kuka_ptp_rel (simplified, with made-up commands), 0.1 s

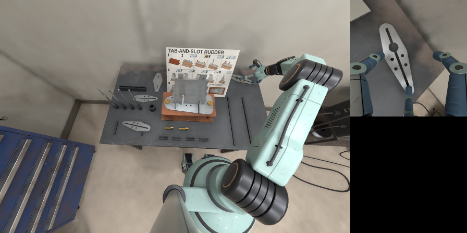R joints 32 65 55 45 44 5, 656 -300 808, 46 22 -86, 40 -91 -1, 113, tips 0 -65 147, 57 33 147, -54 32 146. Torso joints 276. Base. Camera 29 213 1500, 37 2 -93, 5 -100 0

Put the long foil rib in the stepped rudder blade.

PTP_REL {A1 0.52, A2 -0.63, A3 1.44, A4 0.44, A5 1.20, A6 -3.70}
GRIP(114.7)
SET_middle({middle_x -1.1, middle_y 0.0, middle_z 0.4})
